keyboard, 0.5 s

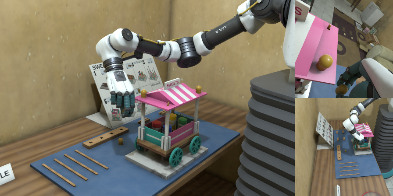R -60 406 968, -1 100 0, 45 0 -89, 10, tips 15 34 124, 24 59 125, 6 58 125, -10 43 56, -22 42 51. Base. Camera 617, 1 34 94, 100 -3 0

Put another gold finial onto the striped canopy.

> d58 r61 s22 q14 x10 thumb 0 5 -1 index -1 -3 -1 middle 0 -2 -2 ring 0 2 -1
